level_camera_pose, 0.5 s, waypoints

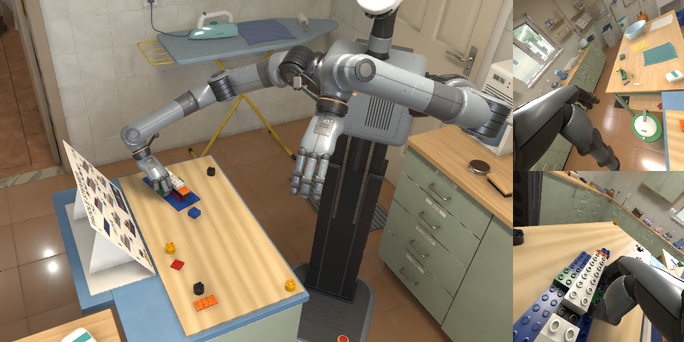R -274 1156 1350, 8 99 6, 68 -1 -73, 28, tips 17 22 123, 25 67 124, 6 67 124, -14 43 57. L 143 653 826, 0 100 0, 35 0 94, 96, tips 17 13 122, 29 -106 123, 6 -107 125, -18 -107 121. Camera 1191, 3 62 79, 100 -5 0
R431789588508599506568499427028t500500500i500500500m500500500r500500500 L536663456500600500535500594096t500500500i500500500m500500500r500500500

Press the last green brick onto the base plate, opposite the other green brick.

R431785588508599506568498427052t500489500i501514500m500514500r500498506 L535663456500600500535500594096
